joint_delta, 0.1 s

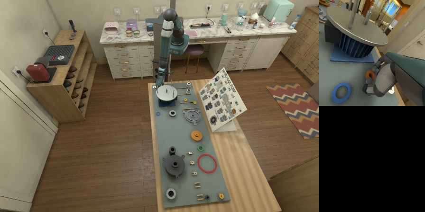R joints 90 41 125 -24 16, 87 -495 897, 17 -4 -99, -22 -98 0, 13, tips 18 26 107, 17 65 108, 7 44 66. Torso joints 720. Base. Camera 455 -1424 1921, -24 58 -78, 93 38 0

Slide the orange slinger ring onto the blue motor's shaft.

R503482509509500487t499511495i502488494m500500498 B500500500
